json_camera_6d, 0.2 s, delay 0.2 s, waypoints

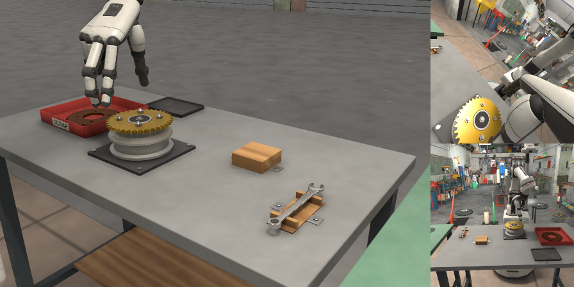R -203 -122 942, 1 92 39, -40 37 -84, 136, tips 22 -15 175, 33 149 177, 9 149 178, -14 57 94, -30 56 85. Base. Camera 409, -1 -92 -39
{"arm": {"position": [-0.203, -0.122, 0.942], "rotation": [0.917, 0.147, -0.371, -0.399, 0.366, -0.841], "gripper": 0.136, "thumb": [0.022, -0.015, 0.175], "index": [0.033, 0.149, 0.177], "middle": [0.009, 0.149, 0.178], "ring": [-0.014, 0.057, 0.094], "little": [-0.030, 0.056, 0.085]}, "base": [0.000, 0.000, 0.000]}

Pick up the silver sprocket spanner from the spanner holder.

{"arm": {"position": [-0.173, -0.107, 0.905], "rotation": [0.956, 0.104, -0.275, -0.294, 0.377, -0.878], "gripper": 0.117, "thumb": [0.022, -0.001, 0.177], "index": [0.033, 0.134, 0.178], "middle": [0.009, 0.135, 0.178], "ring": [-0.014, 0.058, 0.093], "little": [-0.030, 0.056, 0.085]}, "base": [0.000, 0.000, 0.000]}
